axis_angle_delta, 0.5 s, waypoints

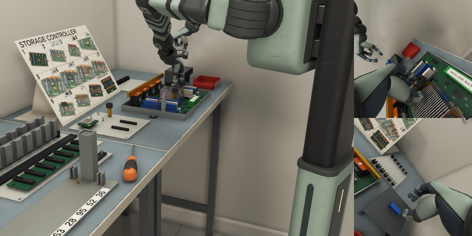R 675 -248 135, 1 -1 -100, 94 35 0, 28, tips 13 19 104, 20 60 106, 5 59 105, -8 34 55. L 520 -68 69, -8 -2 -100, -34 94 1, 30, tips 13 -18 105, 17 -61 106, 4 -61 106, -11 -61 102. Base. Camera -434 1052 481, 61 -71 -36, -75 -66 2

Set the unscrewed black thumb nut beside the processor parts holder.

right position: -0.2 0.0 0.2; rotation: -0.29 -0.95 -0.05 0.2; gripper: 2.9; thumb: 0.0 0.0 0.0; index: 0.0 0.0 0.0; middle: 0.0 0.0 0.0; ring: 0.0 0.0 0.0
left position: -1.8 -1.0 -0.1; rotation: 0.26 -0.96 -0.02 3.9; gripper: 3.0; thumb: 0.0 0.0 0.0; index: 0.0 0.1 -0.1; middle: 0.0 0.0 -0.1; ring: 0.0 0.1 0.0
base: 0.0 0.0 0.0
